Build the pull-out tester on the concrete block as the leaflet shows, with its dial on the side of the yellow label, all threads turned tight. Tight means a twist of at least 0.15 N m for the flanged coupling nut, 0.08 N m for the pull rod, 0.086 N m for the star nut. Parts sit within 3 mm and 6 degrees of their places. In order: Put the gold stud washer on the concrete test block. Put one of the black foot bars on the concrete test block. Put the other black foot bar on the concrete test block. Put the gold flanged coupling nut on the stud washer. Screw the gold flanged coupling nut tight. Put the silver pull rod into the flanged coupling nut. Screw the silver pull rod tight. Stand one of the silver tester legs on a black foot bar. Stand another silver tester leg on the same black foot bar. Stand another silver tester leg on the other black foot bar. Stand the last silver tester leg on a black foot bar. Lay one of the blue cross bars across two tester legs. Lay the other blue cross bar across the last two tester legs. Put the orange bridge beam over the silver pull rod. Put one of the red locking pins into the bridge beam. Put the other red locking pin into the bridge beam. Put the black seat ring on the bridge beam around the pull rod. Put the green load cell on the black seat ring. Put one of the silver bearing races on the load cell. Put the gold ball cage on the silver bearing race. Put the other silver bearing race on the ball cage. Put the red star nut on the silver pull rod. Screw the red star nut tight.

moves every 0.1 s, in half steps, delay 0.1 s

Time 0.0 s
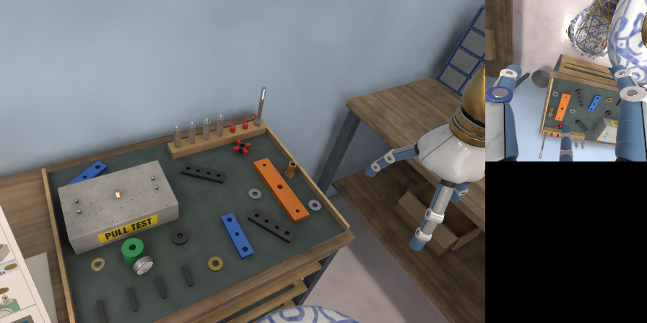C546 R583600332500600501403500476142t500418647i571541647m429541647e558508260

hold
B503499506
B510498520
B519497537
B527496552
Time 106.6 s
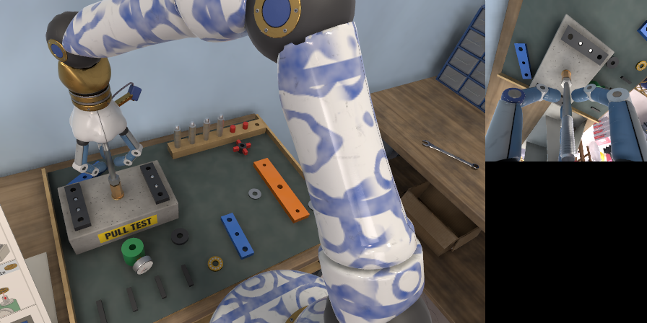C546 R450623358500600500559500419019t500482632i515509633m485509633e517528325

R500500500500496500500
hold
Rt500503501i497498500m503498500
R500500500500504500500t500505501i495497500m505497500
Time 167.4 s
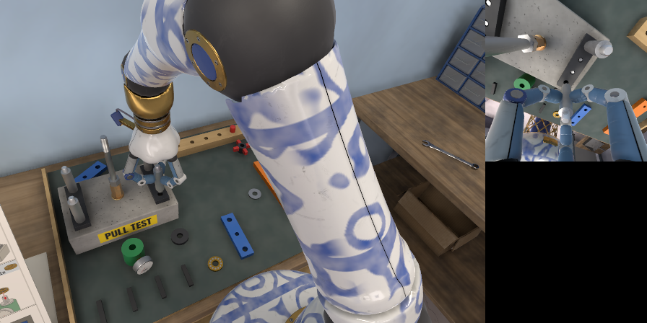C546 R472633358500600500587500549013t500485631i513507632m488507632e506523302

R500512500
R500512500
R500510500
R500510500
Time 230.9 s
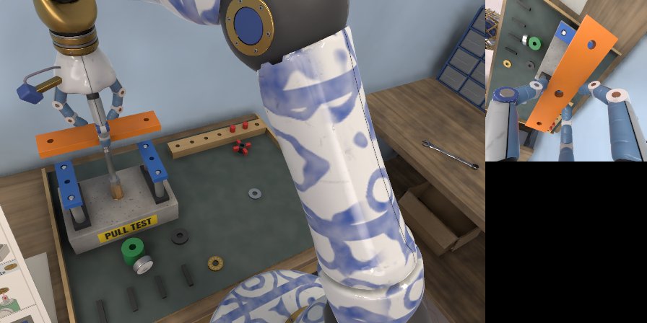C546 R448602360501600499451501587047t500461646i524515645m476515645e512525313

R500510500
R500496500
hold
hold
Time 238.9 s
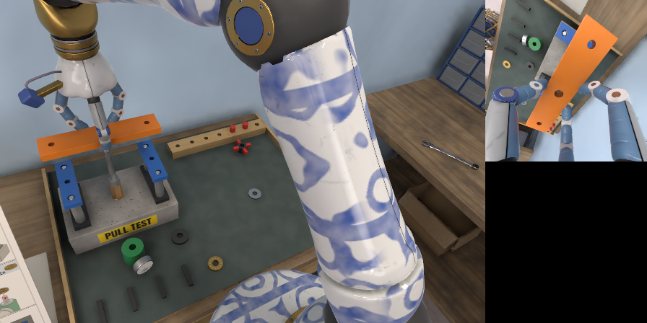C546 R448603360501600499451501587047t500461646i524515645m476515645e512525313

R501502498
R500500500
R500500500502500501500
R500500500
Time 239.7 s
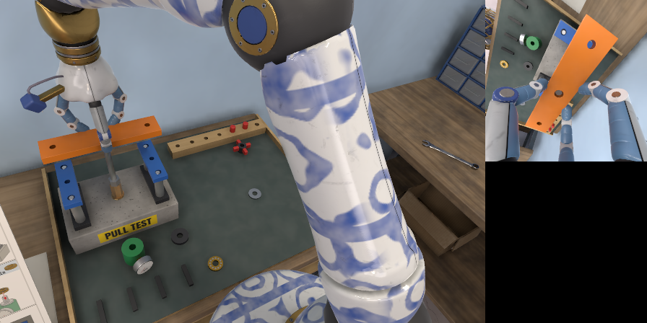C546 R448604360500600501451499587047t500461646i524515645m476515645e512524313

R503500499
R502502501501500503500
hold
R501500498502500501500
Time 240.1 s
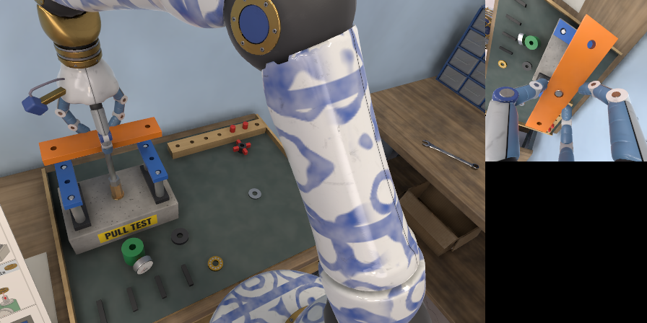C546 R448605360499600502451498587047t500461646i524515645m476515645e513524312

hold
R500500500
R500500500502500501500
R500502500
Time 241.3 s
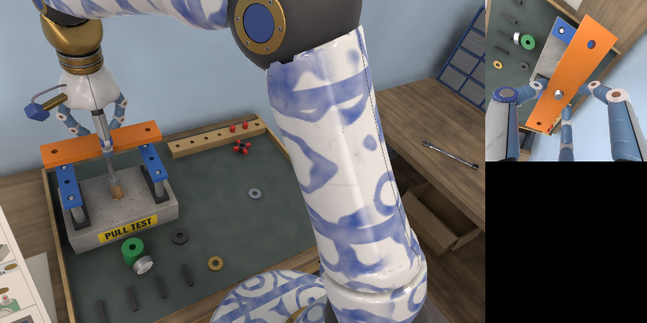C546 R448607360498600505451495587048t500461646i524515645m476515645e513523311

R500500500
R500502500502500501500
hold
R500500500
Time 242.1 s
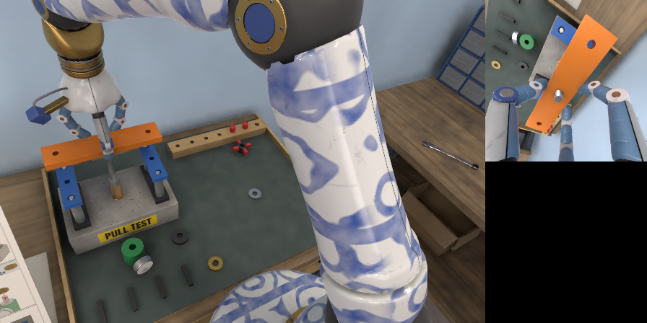C546 R448608360497600505451494587048t500460646i524515645m476515645e513523311

hold
R502500501
R502500501
R500500500
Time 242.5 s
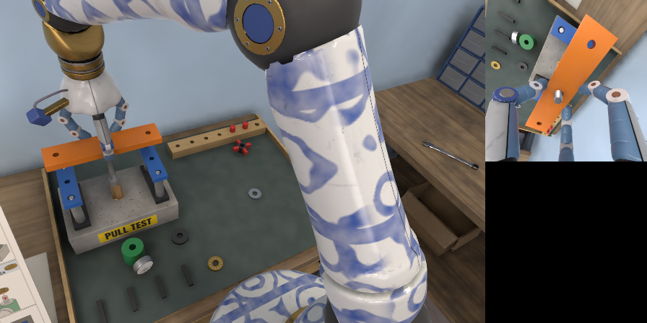C546 R448609360497600505451494587048t500460646i524515645m476515645e513523311

R500502500502500501500
hold
R500500500
R500500500
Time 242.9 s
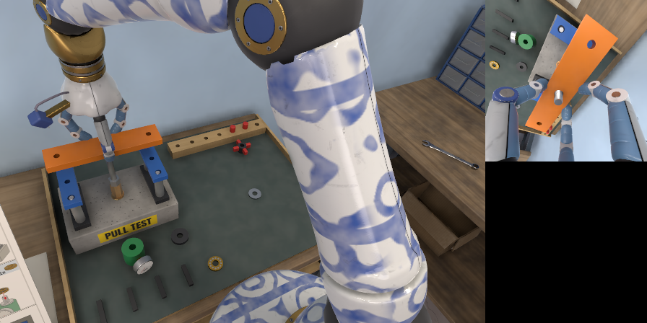C546 R448610360497600506451493587048t500460646i524515645m476515645e513523311

R500502500
hold
R500500500
R500502500
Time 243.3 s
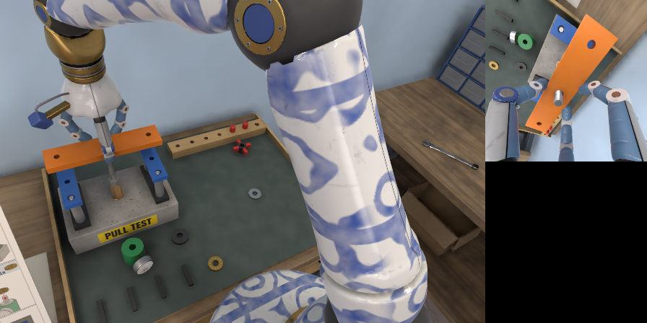C546 R448610360497600506451493587048t500460646i524515645m476515645e513523311

hold
R500502500
R500500500501500503500
R502500501
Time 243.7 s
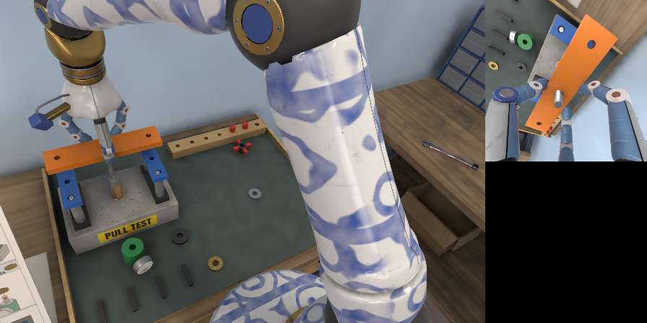C546 R448611360497600506451493587048t500460646i524515645m476515645e513523311

R502500501
hold
R500502500
hold
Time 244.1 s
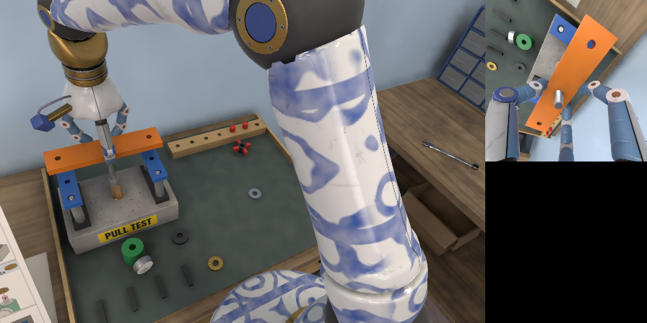C546 R448611360496600506451492587048t500460646i524515645m476515645e513523311

R500502500
hold
R499500502
R500500500
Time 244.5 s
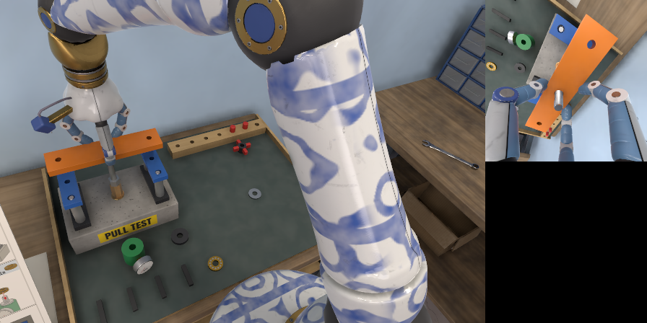C546 R448612360496600506451492587048t500460646i524515645m476515645e513523311

R500500500
R500500500
R500502500502500501500
hold
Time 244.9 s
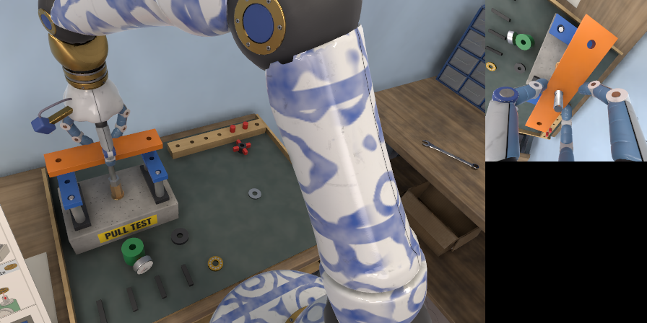C546 R448612360496600506451492587048t500460646i524515645m476515645e513523311

R500500500
hold
R500502500
hold
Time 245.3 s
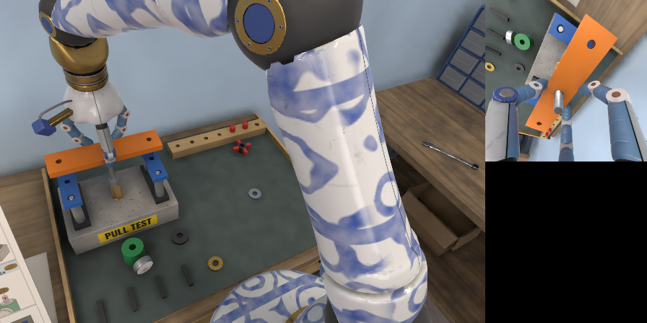C546 R448613360495600507451491587048t500460646i524515645m476515645e513523311

R502502501
hold
R500500500
R500500500
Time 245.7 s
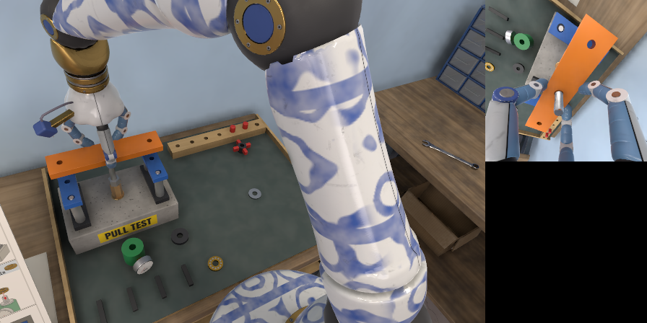C546 R448614360495600507451492587048t500460646i524515645m476515645e513523311

hold
hold
R500498500
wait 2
R499496502494500494500
R496496503488500489500
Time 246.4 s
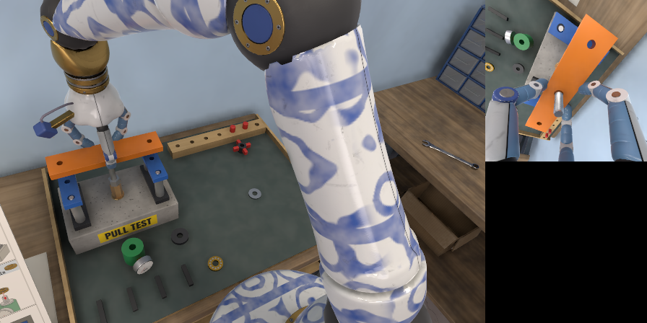C546 R448614360495600507451492587048t500460646i524515645m476515645e513523311

R496502503490500490500
R500508500
R500510500
R500510500
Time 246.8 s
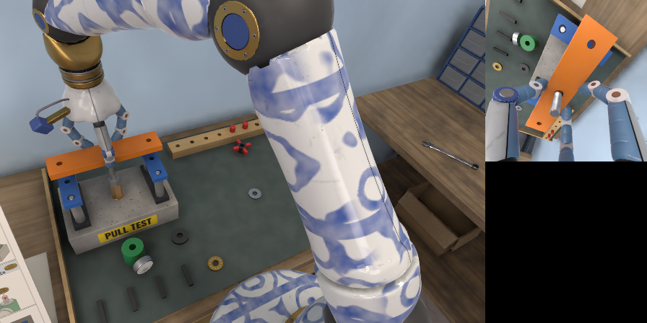C546 R448615360501600501451500587048t500460646i524515645m476515645e509527315

R500508500
R502508501
R502510501
R500510500
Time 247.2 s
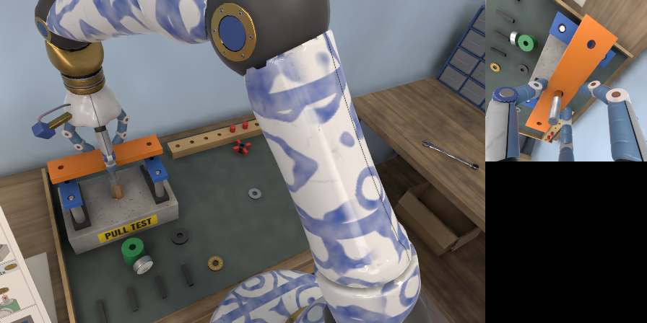C546 R448618360501600501451500587048t500460646i524515645m476515645e509527315

R500508500
R500508500
R500510500
R500510500
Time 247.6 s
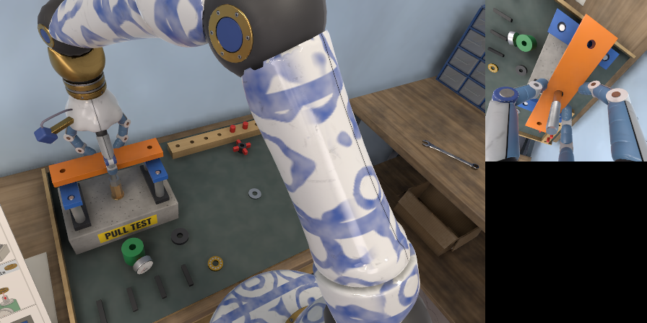C546 R448620360501600501451500587048t500460646i524515645m476515645e509528315

R500510500
R500510500
R500510500
R500508500
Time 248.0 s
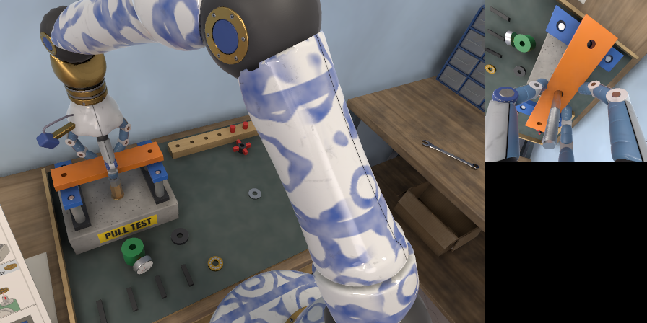C546 R448623360501600501451500587048t500460646i524515645m476515645e508529316

R502508501
hold
R500498500
hold
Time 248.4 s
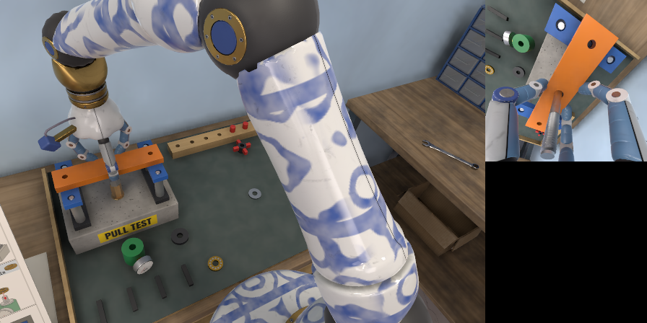C546 R448624360501600501451500587047t500460646i524515645m477515645e508529316

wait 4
Rt500519495i498492499m501491498
Rt500509498i499496499m501496499
Rt500499500i500499500m499500500
R500498500i501500500m499500500
R500496500t500499500i502500500m498500500
Rt500499500i503501500m497501500
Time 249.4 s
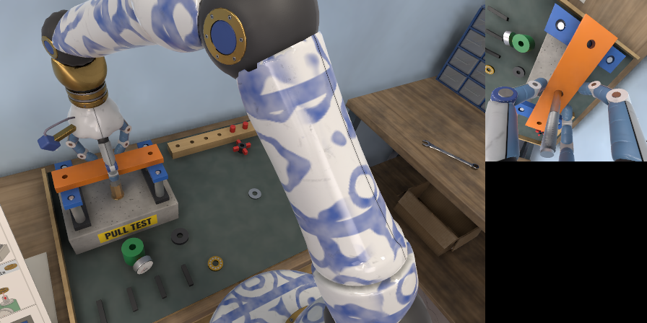C546 R448623360501600501451500587051t500458647i525516645m476516645e508529316

R502496501t500497500i504501500m496501500
R502494501t500495500i511505501m489505501
R500488500t500496500
R501468498t500499500
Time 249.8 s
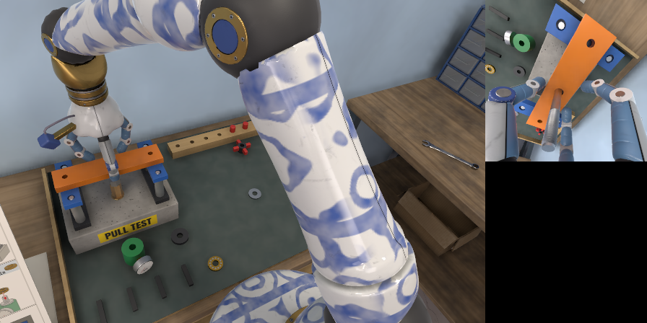C546 R448622361501600501451500587066t500454647i533520646m467520646e508528316

R500444500t500503500i503501501
R500420500t500504500m498500501
R503406504
R517408519i501500500m499500500
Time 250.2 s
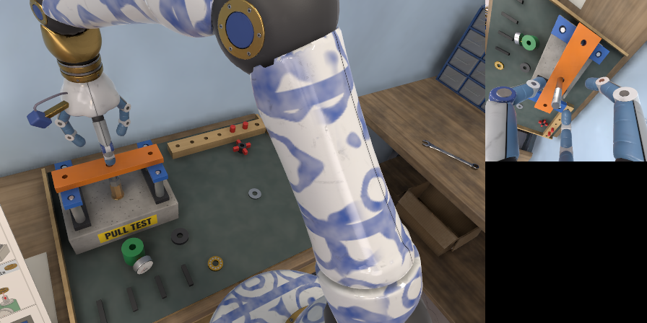C546 R448609361501600501451499587069t500457647i536521647m464521647e510526314

R536420538498498499500
R554444560498496499500
R566466571498494499500
R572482577500494500500
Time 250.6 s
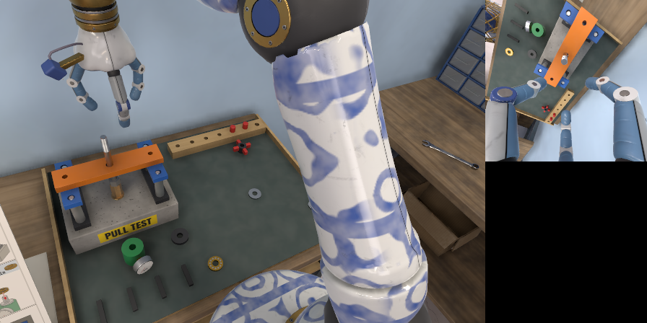C546 R458594372501600501448500586069t500457647i537521647m463521646e517523316

R572492579500494500500
R572502579500494500500
R572512579500494500500
R572520577500494500500
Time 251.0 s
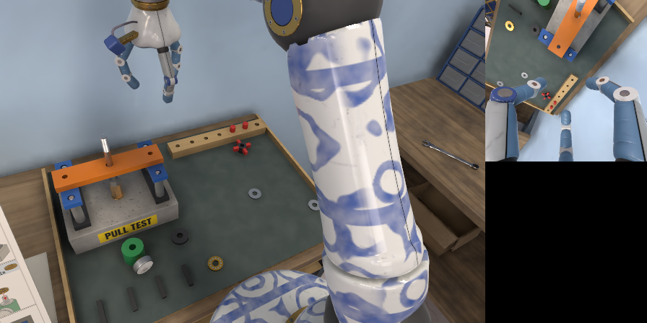C546 R474594389501600500444500583069t500457647i537521647m463521646e521526323

R570524576500494500500
R568534575500494500500
R567542572500494500500
R565550568502496501500
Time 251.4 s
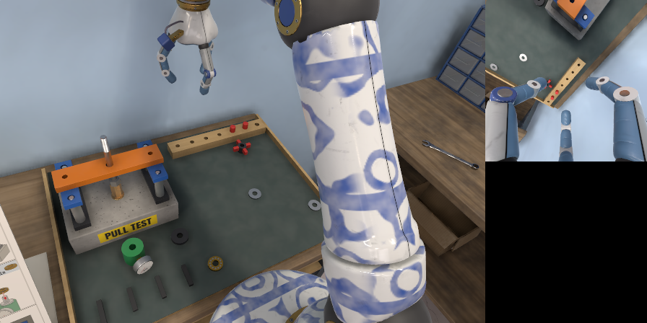C546 R487599403500600500441501581069t500457647i537521647m463521646e524529330

R560556565502496501500
R555566561500496500500
R551574556500496500500
R546582549502496501500
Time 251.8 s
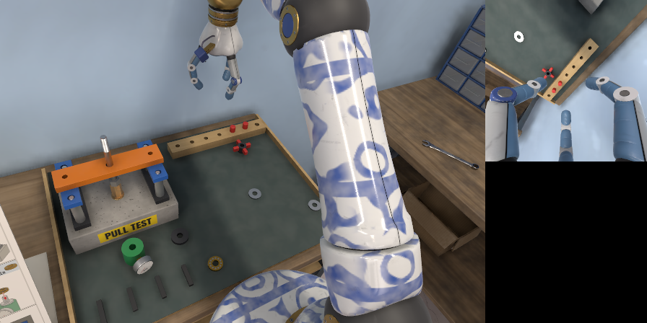C546 R501614418500600499438501579069t500457647i537521647m463521646e528540343

R540586543502496501500
R532590534
R524592527
R517582519
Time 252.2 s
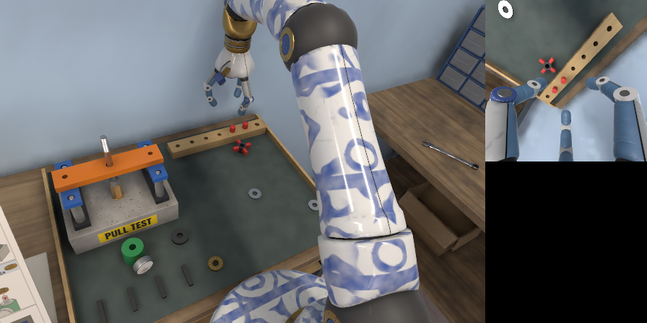C546 R508634426500600499437501577069t500457647i537521647m463521646e530550351

R512566511
R506546506
R503530502
R502514501
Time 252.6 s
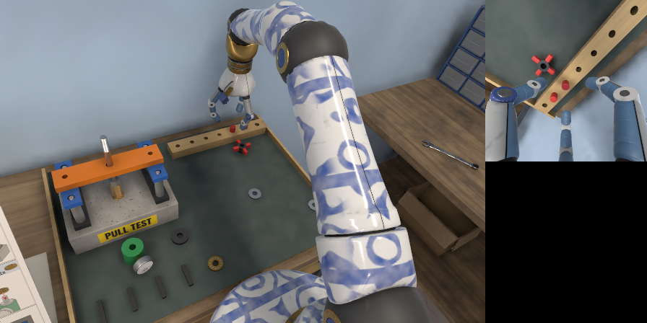C546 R509645428500600499437500578069t500457647i537521647m463521646e531556354

R500504500
hold
hold
R500506500t500503500i497499500m502499500
R502512501t500509500i493496500m507496500
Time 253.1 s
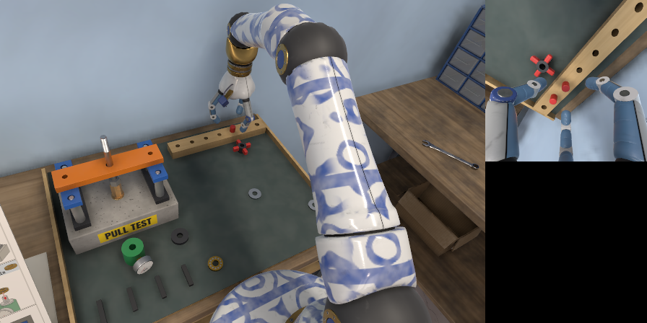C546 R510645428500600500437500578069t500457647i537521647m463521646e531556354

R502516501t500512500i490494500m510494500
R502516501500498500500t500512500i489494500m510494500
R500516500t500512500i489494500m510494500
R500514500t500505500i491495500m509495500
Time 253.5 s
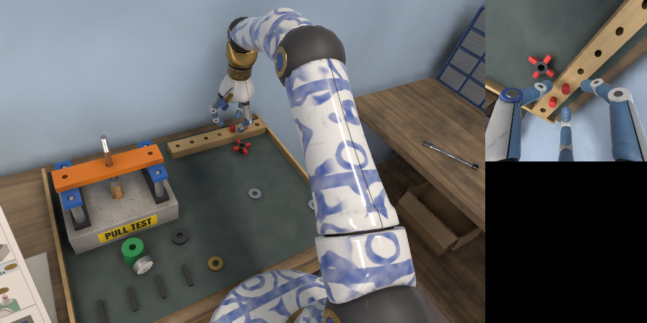C546 R510649428500600500436500577044t500471647i527515647m473515647e531558355

R500512500t500505500i495497500m504498500
R500510500t500501500i499499500
R500508500t500506498i495497498m505497498
R501508498t500502500i499499500m502499500
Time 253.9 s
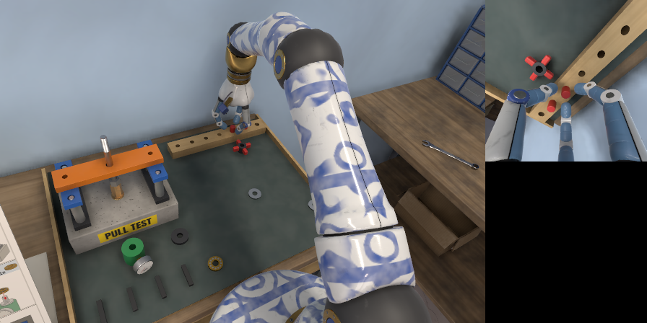C546 R510651428500600500436500577031t500477647i520512647m479512647e530559356

R501506498t500503499i496498499m504498499
R500504500t500499501i501501501m500500501
hold
hold
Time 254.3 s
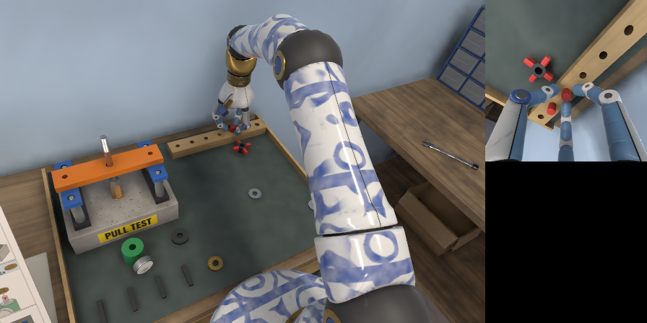C546 R510653428500600500436500577025t500479646i518510646m482510646e530559356

hold
Rt500503500i497498500m502499500
Rt500506500i495497500m504497500
Rm505497500
Rt500506500i495497500m505497500
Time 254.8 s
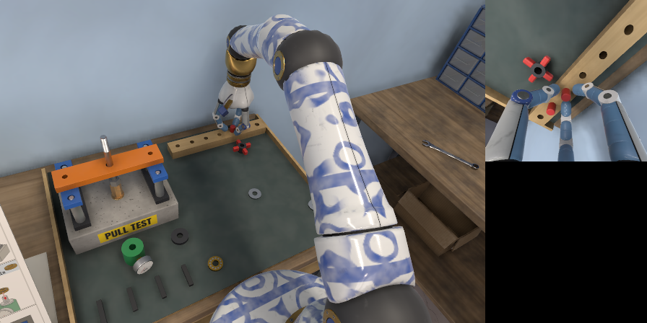C546 R510653428500600500436500577020t500482647i516509647m484509647e530559356

Rt500505500i495497500m505497500
Rt500505500i495497500m505497500
Rt500502499i498499499m502499499
Rt500506496i493496495m508496495
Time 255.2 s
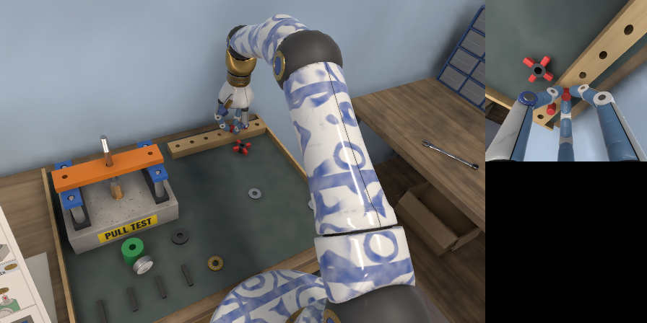C546 R510652428500600500436500577012t500486648i512507648m487507648e530559356

Rt500510494i487492491m513493491
Rt500512493i484491490m516491490
Rt500512494
Ri485492491
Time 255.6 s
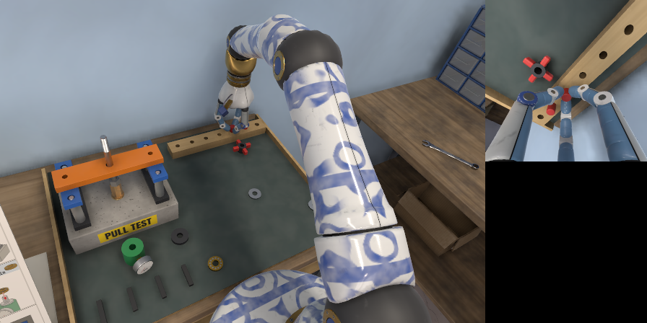C546 R510653428500600500436500577010t500488646i512507646m488507646e530559356

Rt500511495
hold
hold
hold
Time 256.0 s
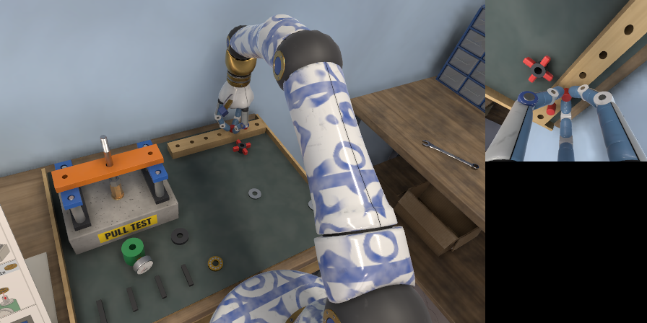C546 R510653428500600500436500577010t500488646i511507646m488507646e530559356

hold
R500476500
R500446500
R499418497
R496400495
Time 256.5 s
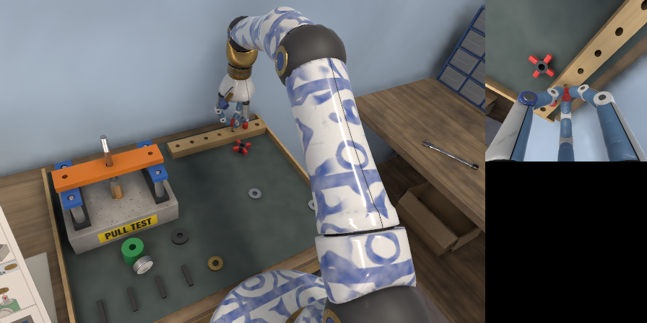C546 R510643428500600500436500577010t500488646i511507646m488507646e531555354

R488392489500500500500
R481392480
R473394471
R464400462
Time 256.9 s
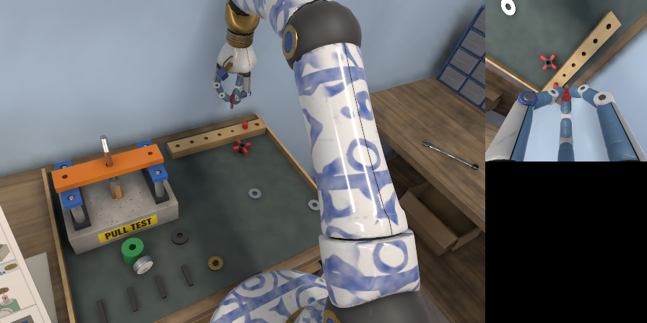C546 R506620424500600501436499577010t500488646i511507646m488507646e530544347

R456408455
R450416447
R444426441
R438434435
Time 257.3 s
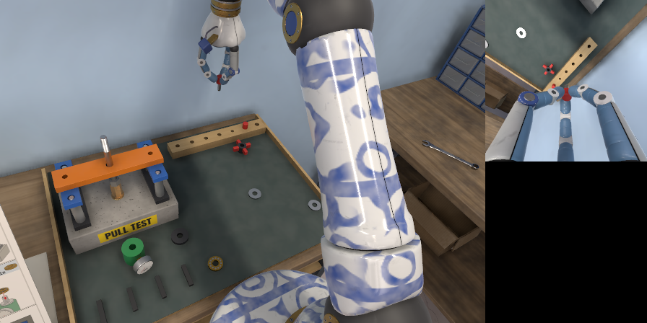C546 R496602413500600501436499577010t500488646i512506646m487506646e527535338

R433442431
R430450429
R429458426
R427466425500500500500
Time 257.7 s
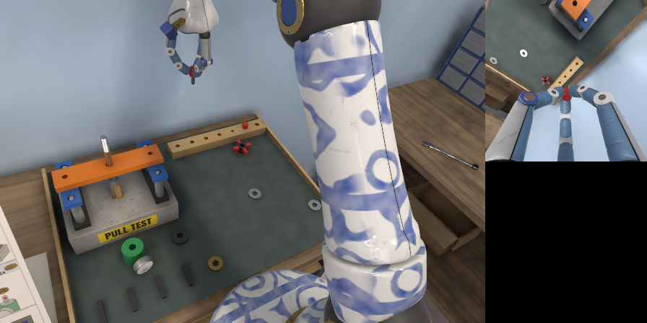C546 R483592400500600501436499577010t500488646i512506646m487506646e524529330

R425474421i484493491m516493491
R423480420
R423490420498500499500
R423496420
